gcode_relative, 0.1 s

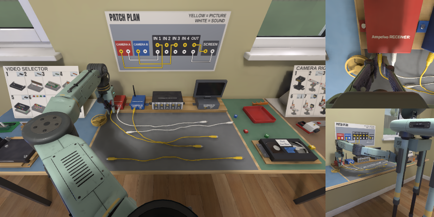R 807 305 48, 0 0 -100, 1 -100 0, 11. Base. Head 0 41. Camera 239 0 551, 76 0 -65, 0 -100 0

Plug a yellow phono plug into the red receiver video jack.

G91 G1 X0.0 Y0.0 Z0.0 A0.0 B0.0 C0.0 S5.3
